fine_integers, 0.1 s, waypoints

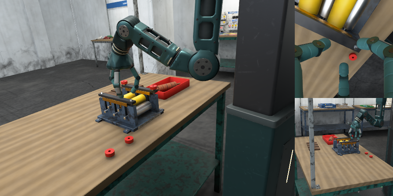R 352 151 155, 1 -1 -100, -98 -20 -1, 51, tips 0 -34 152, 29 17 153, -30 17 152. Base. Camera -323 510 411, 77 -53 -36, -59 -80 -9
35215,15067,15522,24350,-19824,184,5141,0,-3391,15237,2929,1691,15260,-2969,1714,15223,0,0,0

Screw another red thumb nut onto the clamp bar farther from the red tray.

30780,17665,14224,25195,-18683,-12,5134,0,-3389,15242,2995,1709,15169,-3098,1825,15169,-2,0,8
